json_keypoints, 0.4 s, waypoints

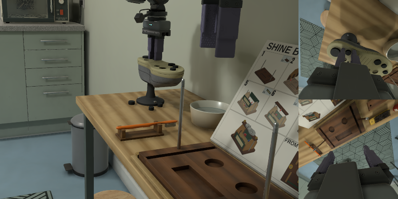R 299 -179 292, 0 0 -100, 0 -100 0, 94. L 269 470 162, 0 0 -100, 55 -83 0, 22. Base. Camera 137 -757 367, 9 96 -28, 100 -8 4
{"right": {"points": [299.1, -179.2, 411.8, 299.1, -122.2, 291.8, 299.1, -236.2, 291.8]}, "left": {"points": [269.1, 469.9, 282.2, 280.7, 452.2, 162.3, 257.5, 487.4, 162.2]}, "base": [0.0, 0.0, 0.000]}

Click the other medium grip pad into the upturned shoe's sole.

{"right": {"points": [299.4, -179.3, 411.6, 299.5, -122.4, 291.6, 299.4, -236.4, 291.6]}, "left": {"points": [268.3, 469.2, 285.9, 279.6, 451.7, 165.9, 256.8, 487.2, 166.0]}, "base": [0.3, -0.1, -0.001]}
